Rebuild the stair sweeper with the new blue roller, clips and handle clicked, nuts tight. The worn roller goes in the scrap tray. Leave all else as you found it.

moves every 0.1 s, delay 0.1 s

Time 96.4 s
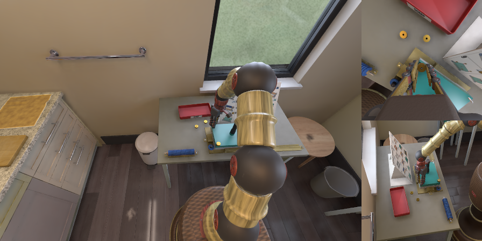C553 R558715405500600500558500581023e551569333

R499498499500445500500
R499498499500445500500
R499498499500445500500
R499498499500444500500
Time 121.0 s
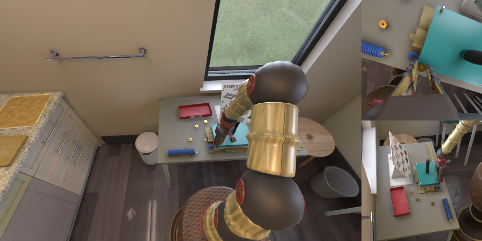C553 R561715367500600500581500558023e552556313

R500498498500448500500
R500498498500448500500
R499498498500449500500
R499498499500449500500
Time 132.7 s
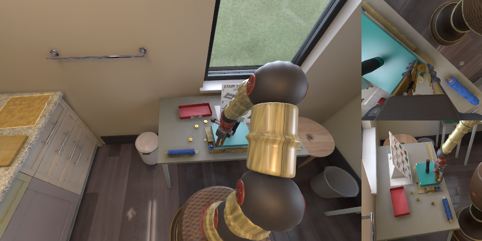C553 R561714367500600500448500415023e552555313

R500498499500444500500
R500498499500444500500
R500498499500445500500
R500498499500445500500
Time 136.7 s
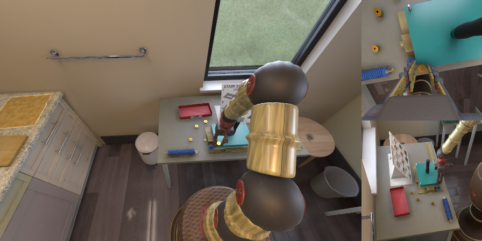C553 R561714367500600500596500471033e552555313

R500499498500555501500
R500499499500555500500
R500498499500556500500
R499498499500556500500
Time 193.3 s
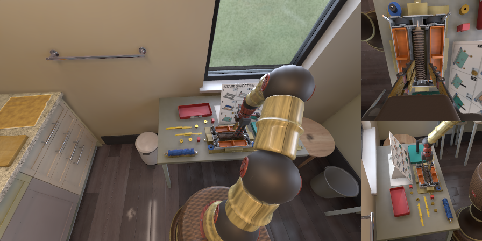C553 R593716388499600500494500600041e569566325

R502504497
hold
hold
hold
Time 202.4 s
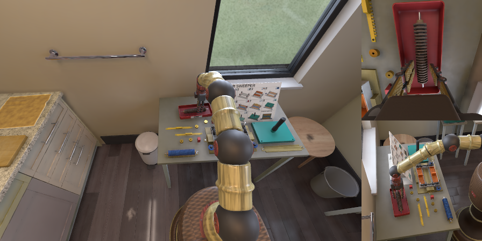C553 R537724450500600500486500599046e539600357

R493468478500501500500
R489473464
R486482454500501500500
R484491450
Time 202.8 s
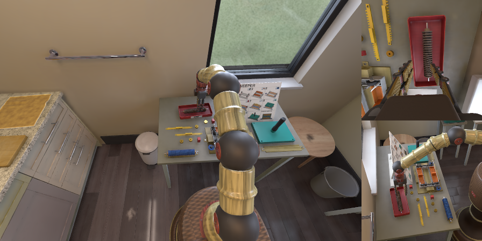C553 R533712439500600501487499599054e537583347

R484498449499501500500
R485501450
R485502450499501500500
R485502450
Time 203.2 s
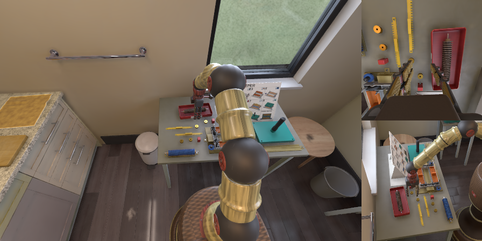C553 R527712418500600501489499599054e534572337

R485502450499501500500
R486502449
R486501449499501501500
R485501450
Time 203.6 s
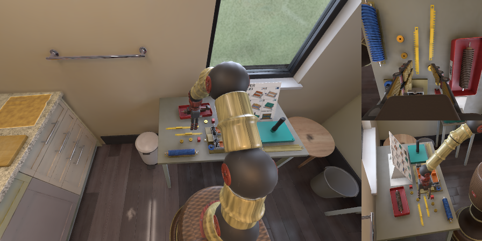C553 R520713397500600501490499600054e531564326

R485502450499501500500
R486502450499501500500
R486502451
R487502454499501500500
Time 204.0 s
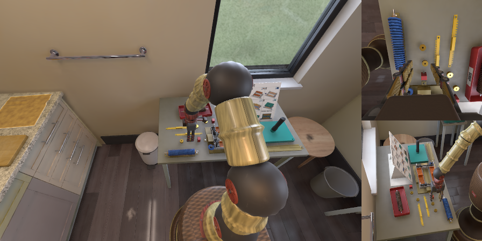C553 R514715375500600501492499600054e528558316

R490505461
R492507470499501501500
R496508482499501501500
R499507491
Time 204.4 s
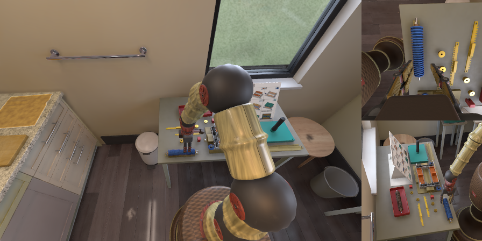C553 R509718361500600501493499600054e525557312

R500504497
hold
hold
hold
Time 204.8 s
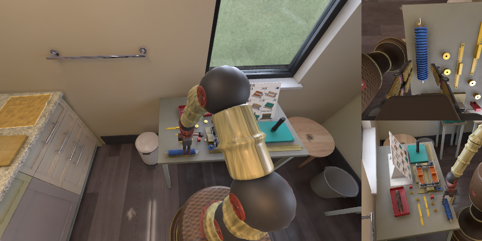C553 R509719359500600500493500600054e525558312

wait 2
R502499500
R503499500
R502498500
hold
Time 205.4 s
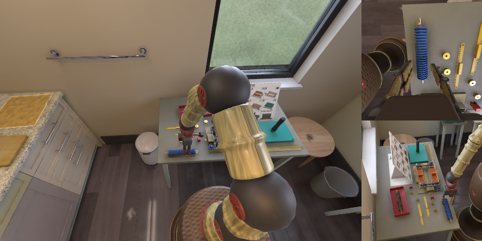C553 R509720359500600500493500600054e525558312

hold
hold
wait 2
R502505500500501500500
R503512500
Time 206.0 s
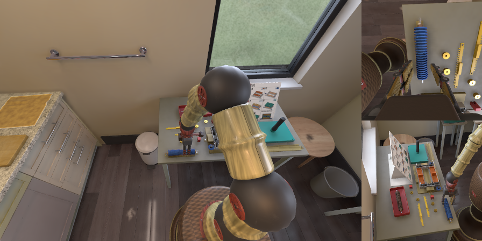C553 R509720360500600500494500600054e525558313

R503516499
R502515499500500500478
R501512499
R501508499
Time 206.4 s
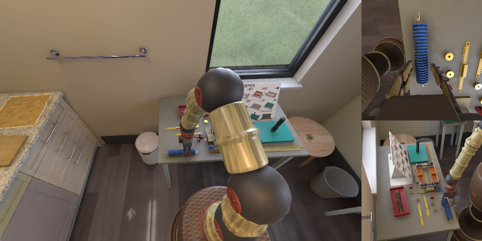C553 R510727359500600500494500600054e523563317

R501503499
hold
hold
hold
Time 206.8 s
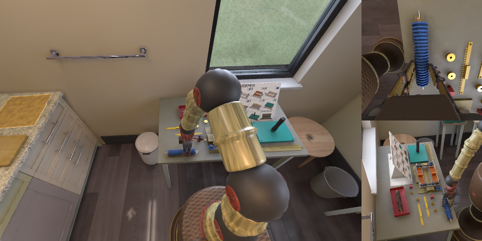C553 R510728359500600500494500600040e523564318

hold
hold
R502489500
R503477500
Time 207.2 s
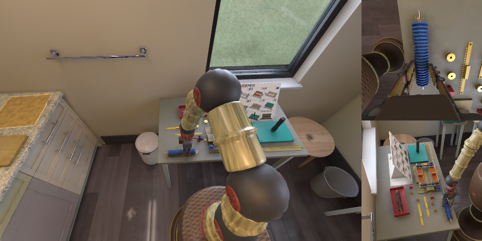C553 R510727359500600500494500600040e524563317

R506463502
R510455504
R519453508
R528457513
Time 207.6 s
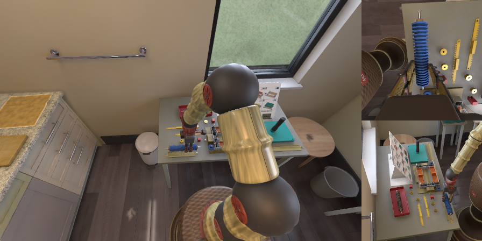C553 R514710362500600500494500600040e529552307

R537466517
R543475521
R547483522
R549488522
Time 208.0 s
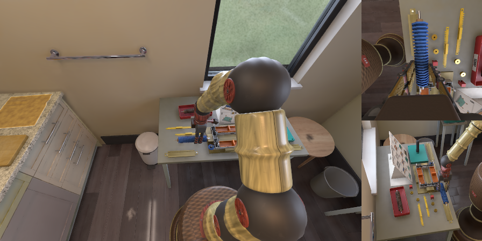C553 R531699370499600500494500600040e538548305

R550490521
R550490518
R551489517
R552490515
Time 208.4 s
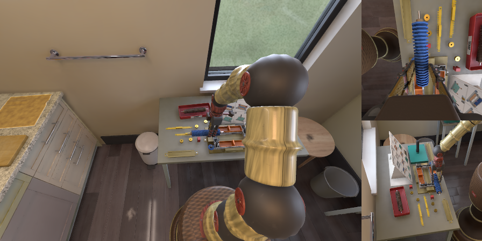C553 R552695378499600500494500600040e547548307

R552490514
R552491512
R553493511
R552497509
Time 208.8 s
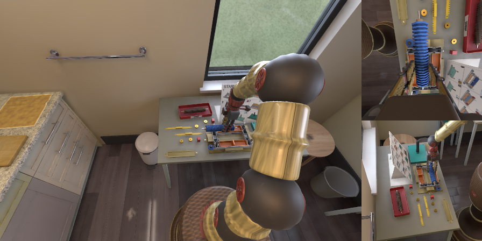C553 R574692384499600500494500600040e556550310

R549508508
R544521507
R532534505
R520541503
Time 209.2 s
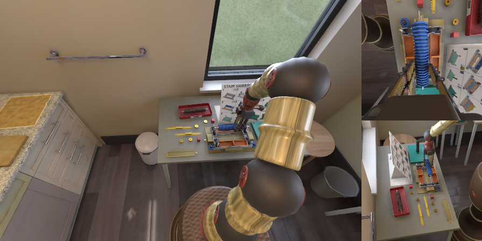C553 R592700388499600499494500600040e565557317

R509539501
R502531499
R499521498
R499512498
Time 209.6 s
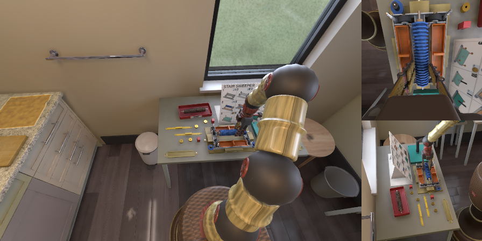C553 R594714388500600500494500600040e569565324

R500506499
R500501499
hold
hold
hold
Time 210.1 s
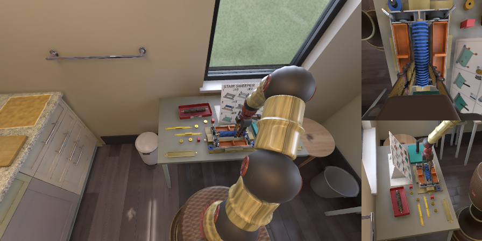C553 R594716388500600500494500600040e569566325

hold
R498498498
R497498498
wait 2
R500498499
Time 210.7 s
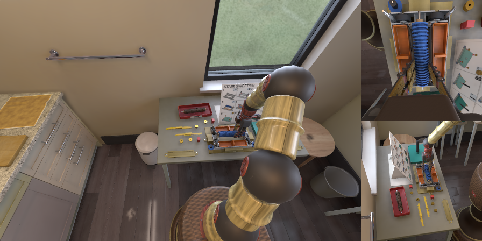C553 R594716388500600500494500600040e569566325

hold
hold
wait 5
R499499499
R499501499
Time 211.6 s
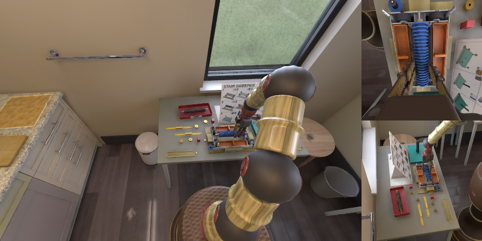C553 R594716388500600500494500600040e569566325

R499503499
R500503499
R500503499
R500503499
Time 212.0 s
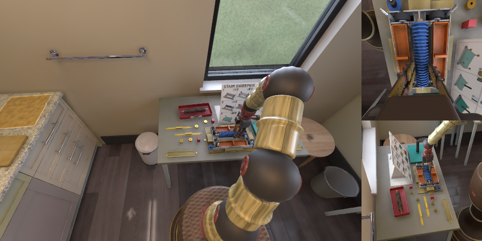C553 R594719388500600500494500600040e569567326

R499504499
R499503499
R499503498
R499503498
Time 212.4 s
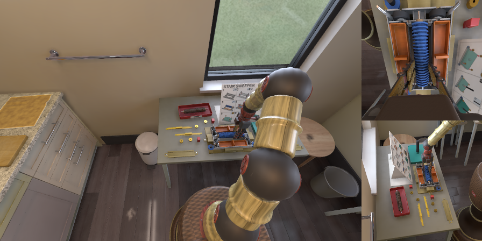C553 R594721388500600500494500600040e570569327

R499504498
R500503499
R500503499
R499503499
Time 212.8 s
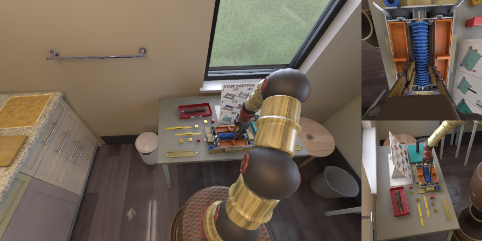C553 R594723388500600500494500600040e570570328

R499503499
R499503499
R500503499
R500503499
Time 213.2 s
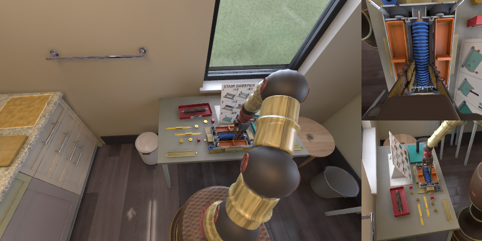C553 R594725388500600500494500600040e571571329

R499498499
hold
hold
hold
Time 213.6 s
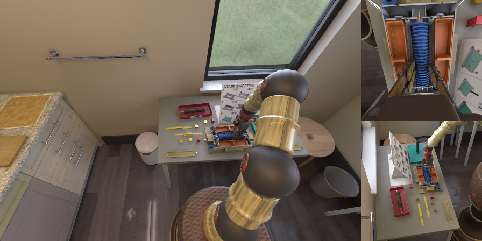C553 R594725388500600500494500600040e570571329

hold
R500498498
R500498498500500500510
R500498499500500500503
R499498499
hold
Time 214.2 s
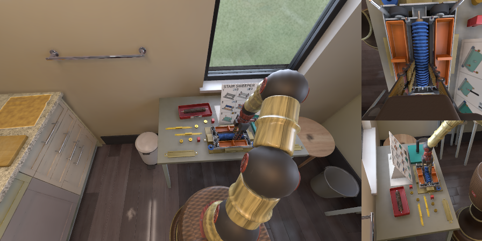C553 R594725388500600500494500600043e571571329

hold
hold
hold
hold
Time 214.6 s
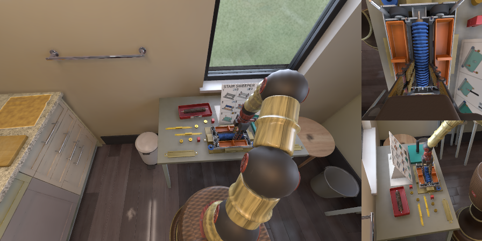C553 R594725388500600500494500600043e570571329

hold
hold
R500490499
R499481499500500500491
R499472499
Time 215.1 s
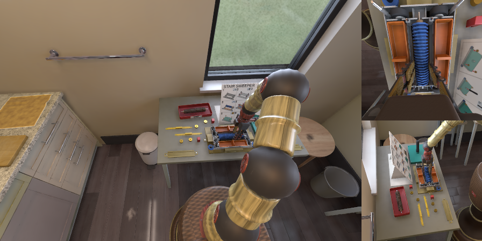C553 R594721388500600500494500600043e570569327

R497467497
R490461496
R480459494500500500500
R466471491
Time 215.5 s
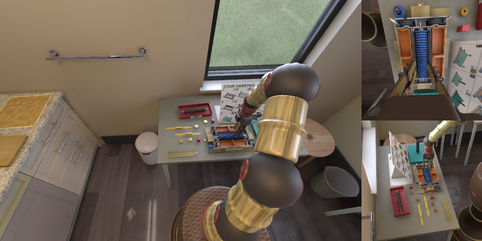C553 R590706386500600500494500600034e565559319

R455488488
R450504488
R450512490
R450515492
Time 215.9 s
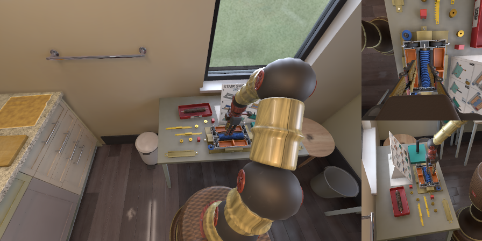C553 R570706382501600500494500600034e555556316

R450514494
R449514498
R449515500
R451515503
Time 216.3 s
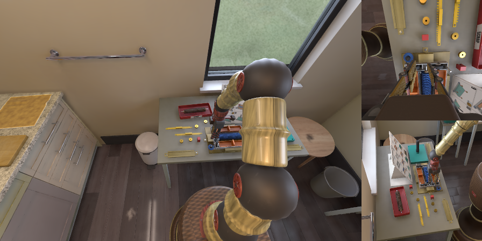C553 R549712382501600500494500600034e545558320

R454514504
R462514504
R471515503
R483513502
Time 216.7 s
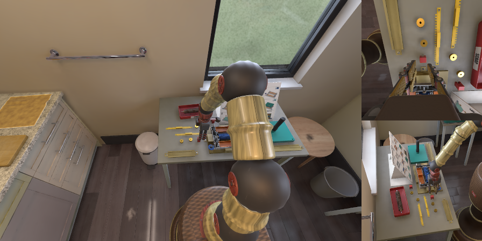C553 R532719383501600500494500600034e537563324

R492509500
R498504500
hold
hold
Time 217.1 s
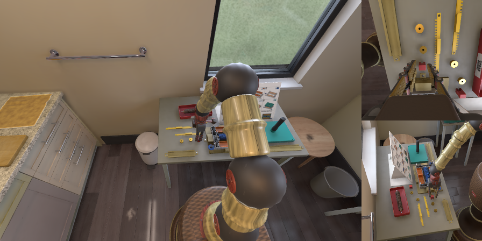C553 R530722383500600500494500600034e536565326

hold
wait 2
R502499500
hold
hold
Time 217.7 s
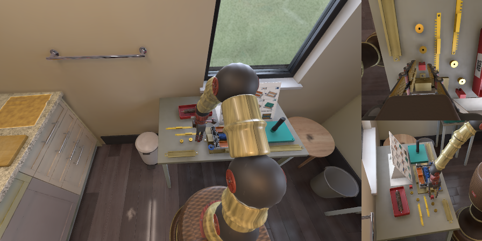C553 R530722384500600500494500600034e536565326

hold
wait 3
R501505499500499500500
R501511499500499500478
R501512499
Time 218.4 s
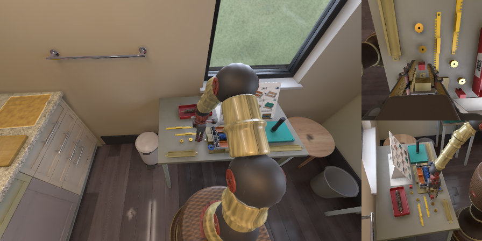C553 R530724384500600500493500600034e536567328

R500508500
R500504499
hold
hold
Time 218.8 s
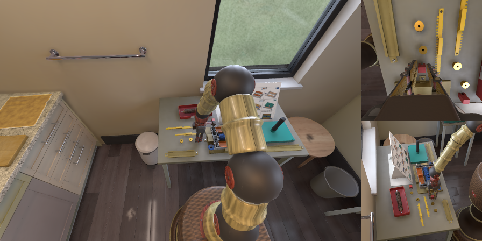C553 R530728384500600500493500600024e536568329

hold
hold
hold
R501490499
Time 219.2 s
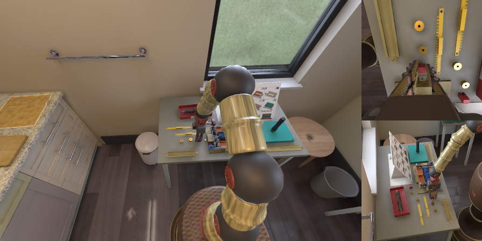C553 R530728384500600500493500600023e536568329

R502479499
R504466500
R508458499
R514453500
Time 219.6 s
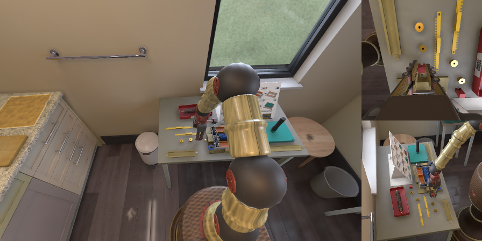C553 R532718384500600500493500600022e537560322

R521455500
R529459502
R536466502
R541480502
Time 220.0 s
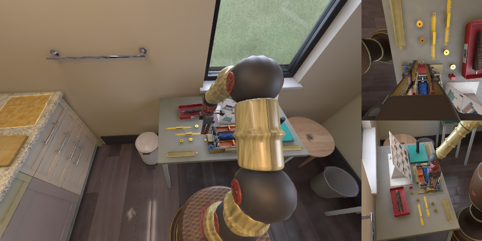C553 R542699385500600501493499600022e543552313

R542497502
R532518501
R519533501
R507537499501501499500
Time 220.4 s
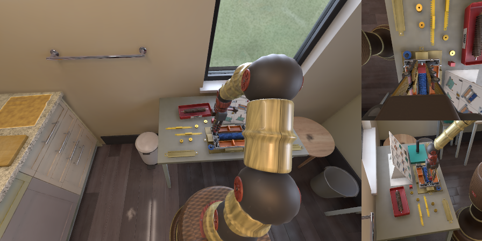C553 R556702386499600499494501600022e549555318

R501530499
R500519498
R500511498
R500504499
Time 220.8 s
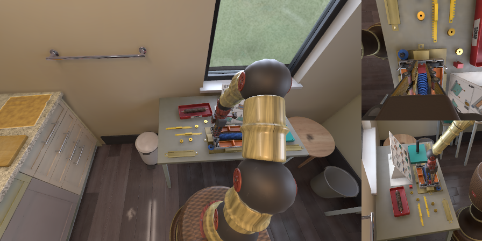C553 R558714385500600500494500600022e550560322

R499501499
R499499499
hold
hold
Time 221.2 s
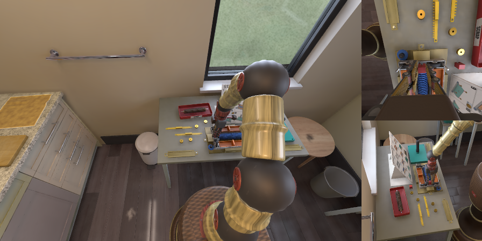C553 R557715386500600500494500600022e550561323

hold
hold
R499498499
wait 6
R500500498
R500502498
R500504499
R500504499
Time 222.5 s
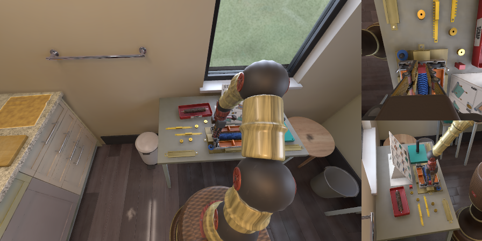C553 R557716385500600500494500600022e550562323

R500504499
R500503499
R499503499
R499504499
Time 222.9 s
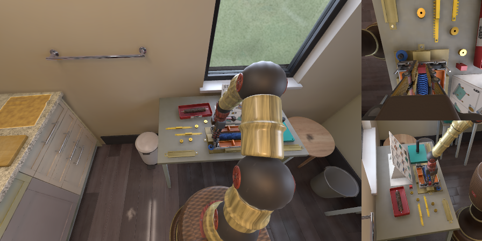C553 R558718385500600500494500600022e550563325

R500504499
R500504498
R500504498
R499504499
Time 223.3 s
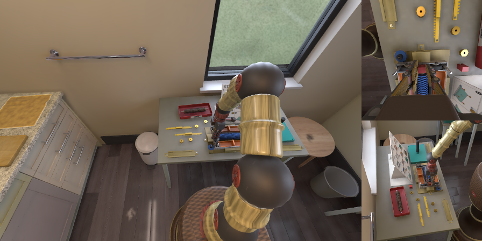C553 R558720385500600501494499600022e551564326

R500498499
hold
R500499499
hold
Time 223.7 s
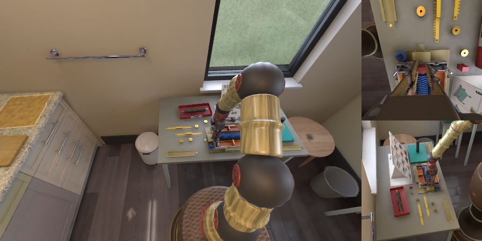C553 R558720386500600500494500600022e551564326

hold
hold
R500500498
R501502499
R502503499
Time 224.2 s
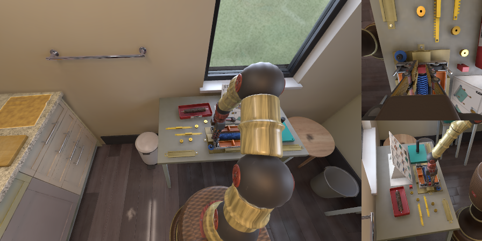C553 R558720386500600501494499600022e551564326

R503505499
R503507499
R504509499
hold
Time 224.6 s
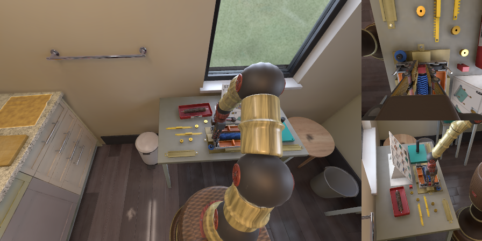C553 R558720387500600501495499600022e552565327

hold
R502505498
R501503498
R499500498
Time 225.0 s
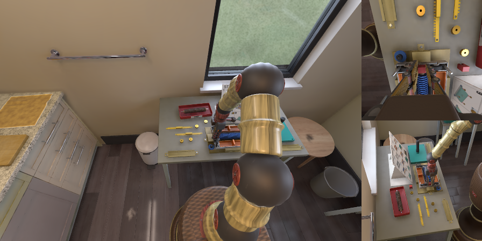C553 R558720386500600501495499600022e551565327

R499499498
R499498498
hold
hold
